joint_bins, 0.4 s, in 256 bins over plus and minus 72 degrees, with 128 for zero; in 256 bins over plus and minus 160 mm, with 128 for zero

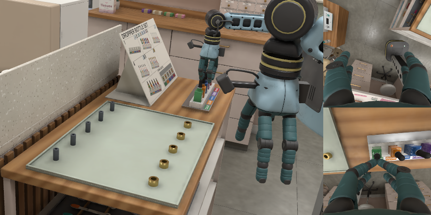R joints 89 118 -90 119 -90 89 -65, 271 -513 994, 0 0 -100, -40 -92 0, 0, tips 18 -7 131, 19 8 131, -19 23 131, -19 -23 131. L joints 157 86 -129 112 -75 115 -62, 357 403 1162, 0 0 -100, 0 -100 0, 112, tips 19 66 131, 19 -66 131, -19 -66 131, -19 66 131. Torso joints 730. Base. Camera 585 973 1459, -10 -92 -38, -99 6 10

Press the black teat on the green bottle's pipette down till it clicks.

127 127 123 127 126 123 127 0 128 128 128 128 126 127 128 128 128 128 128 128 128 127 128 128 129 128 129 255 128 128 128 128 128 128 128 128 128 128 128 128 127 128 128 128
